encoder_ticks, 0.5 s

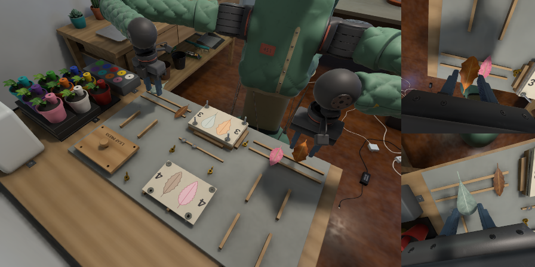R joints 113 77 -100 132 101 -95 66, 538 -380 102, 0 0 -100, 19 98 0, 42. L joints 102 50 -91 125 101 -93 -115, 606 160 102, 0 1 -100, -18 -98 -1, 44. Torso joints 456. Camera 1068 40 598, -60 -26 -75, -40 92 0
3330,2930,907,3550,3200,964,2793,42,3210,2616,1017,3471,3197,992,737,44,456

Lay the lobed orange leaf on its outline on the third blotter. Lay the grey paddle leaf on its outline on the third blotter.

3327,2881,909,3550,3209,980,2839,41,3215,2458,1021,3456,3210,1019,877,43,455
